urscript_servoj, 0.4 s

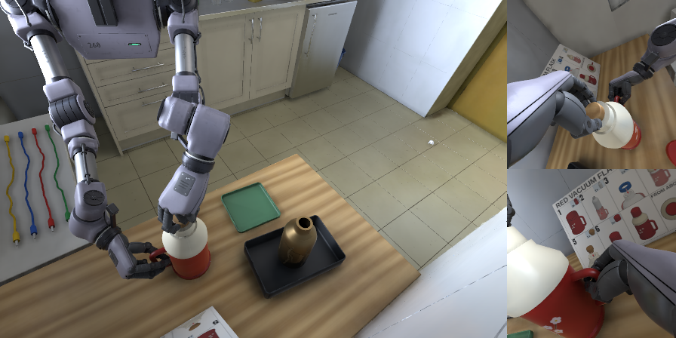R joints 49 -18 34 51 -36 4, 713 116 88, 3 91 -42, 100 -3 0, 0, tips 15 39 121, 21 49 125, 5 47 123, -12 43 56, -28 40 51. L joints 55 -3 74 22 -98 -29, 683 176 244, -2 -2 -100, -76 65 0, 30, tips 15 -25 124, 23 -70 125, 5 -70 125, -12 -43 56, -28 -40 51. Torso joints 381. Base. Camera 1031 241 776, -65 18 -74, 19 98 7
servoj([0.8534, -0.3098, 0.6002, 0.8957, -0.6290, 0.0677]) # right
rq_move(255) # right
set_thumb([0.015, 0.039, 0.121]) # right
set_index([0.021, 0.049, 0.125]) # right
set_middle([0.005, 0.047, 0.123]) # right
set_ring([-0.012, 0.043, 0.056]) # right
set_little([-0.028, 0.040, 0.051]) # right
servoj([0.9554, -0.0458, 1.2844, 0.3822, -1.7107, -0.5045]) # left
rq_move(176) # left
set_thumb([0.015, -0.025, 0.124]) # left
set_index([0.023, -0.070, 0.125]) # left
set_middle([0.005, -0.070, 0.125]) # left
set_ring([-0.012, -0.043, 0.056]) # left
set_little([-0.028, -0.040, 0.051]) # left
set_torso([0.381])
set_base([0.000, 0.000, 0.0000])

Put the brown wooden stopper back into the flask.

servoj([0.8376, -0.3128, 0.6280, 0.8756, -0.6383, 0.0859]) # right
set_thumb([0.016, 0.053, 0.116]) # right
set_index([0.020, 0.040, 0.120]) # right
set_middle([0.005, 0.039, 0.119]) # right
set_ring([-0.012, 0.041, 0.059]) # right
set_little([-0.028, 0.039, 0.054]) # right
servoj([0.9284, -0.0477, 1.2748, 0.3753, -1.6891, -0.5160]) # left
rq_move(215) # left
set_thumb([0.020, -0.064, 0.107]) # left
set_index([0.021, -0.049, 0.119]) # left
set_middle([0.005, -0.050, 0.117]) # left
set_little([-0.028, -0.041, 0.051]) # left
set_torso([0.380])
set_base([0.000, 0.000, -0.0001])
